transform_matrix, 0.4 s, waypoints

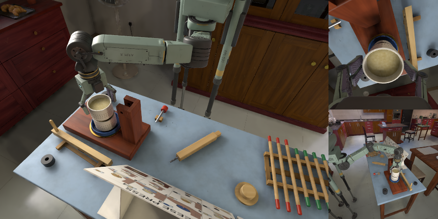R 768 -220 969, -1 -1 -100, 92 -38 -1, 98. Base. Camera 1139 199 1518, -62 -25 -75, -41 91 3
matrix: 0.381 0.924 -0.010 0.768 0.924 -0.381 -0.006 -0.220 -0.009 -0.007 -1.000 0.969; gripper: 0.098
base: 0.000 0.000 0.000

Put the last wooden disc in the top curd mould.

matrix: 0.381 0.924 -0.002 0.768 0.924 -0.381 -0.004 -0.220 -0.004 -0.001 -1.000 0.969; gripper: 0.103
